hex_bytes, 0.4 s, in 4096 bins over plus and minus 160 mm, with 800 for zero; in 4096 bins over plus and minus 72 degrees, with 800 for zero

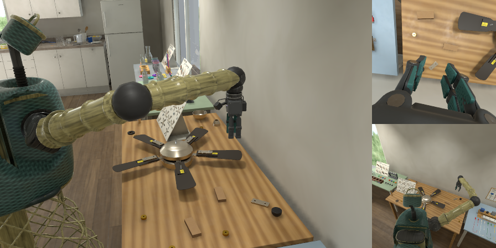R 178 549 1215, 1 100 0, -2 0 100, 45. Base. Camera 1708, -2 39 92, 100 4 0

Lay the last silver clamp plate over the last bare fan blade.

7C481A8B27FF80181D9147FF800801
